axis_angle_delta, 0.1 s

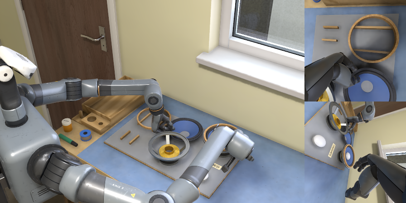R 718 -348 189, 62 -11 -78, 23 97 5, 67, tips 17 5 124, 27 88 125, 6 89 125, -13 40 66. L 685 42 48, 64 -38 -67, 58 -33 75, 0, tips 17 -38 124, 24 -55 125, 6 -53 124, -13 -40 64. Base. Camera -146 -1007 1193, 46 66 -59, 80 -60 -4

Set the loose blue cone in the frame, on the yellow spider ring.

right position: 0.0 0.0 0.0; gripper: 6.7; thumb: 0.0 0.0 0.0; index: 0.0 0.0 0.0; middle: 0.0 0.0 0.0; ring: 0.0 0.0 0.0
left position: 0.1 0.1 1.2; thumb: 0.1 -0.7 -0.2; index: 0.0 0.5 -0.1; middle: 0.0 0.3 -0.1; ring: 0.0 0.0 -0.2
base: 0.0 0.0 0.0
